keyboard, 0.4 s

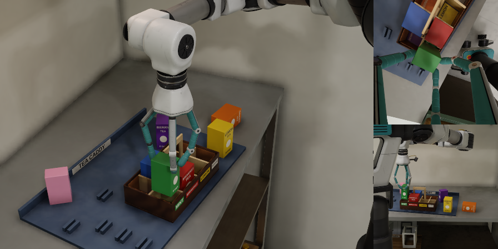R -31 711 914, 0 100 0, 86 0 -51, 44, tips 0 -54 200, 14 8 200, -14 8 199. Base. Camera 869, 0 55 83, 100 0 0

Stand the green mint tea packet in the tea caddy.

> a2 f6 i1 e1 l1 x15
